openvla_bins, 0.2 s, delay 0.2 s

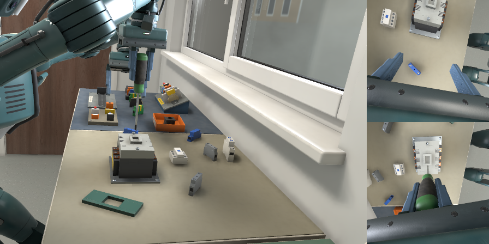R -111 -119 826, -12 95 30, -90 2 -44, 29. L -176 -92 1001, 0 99 -17, -96 -5 -26, 96. Base. Camera 402, 12 -95 -29

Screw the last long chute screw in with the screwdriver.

126 126 136 138 49 102 0 128 128 128 128 128 128 221 128 128 128
